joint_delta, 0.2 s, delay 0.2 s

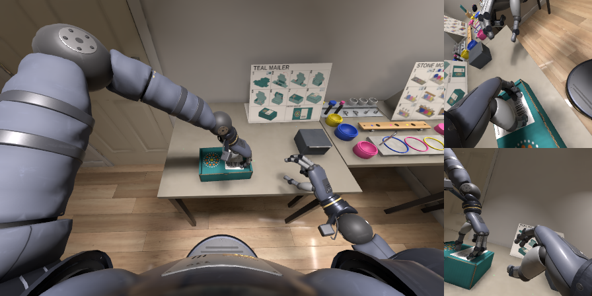R joints -47 39 11 132 1 10 55, 380 -237 144, 65 54 -54, 65 -4 76, 50, tips 15 14 124, 24 79 125, 6 79 125, -10 40 66, -21 39 59. L joints 109 4 -133 98 -63 24 166, 436 -57 86, -2 21 -98, -6 98 21, 39, tips 15 -19 124, 24 -73 125, 6 -73 124, -10 -40 66, -22 -39 59. Torso joints 702. Base. Head 0 53. Camera 123 -2 606, 61 0 -80, 0 -100 0

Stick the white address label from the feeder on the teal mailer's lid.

R504498497499499497499500t500500500i500500500m500500500r500500499l500500500 L440520546393538581393502t500500500i500498501m500498501r500500500l500500500 B500500500 E501500
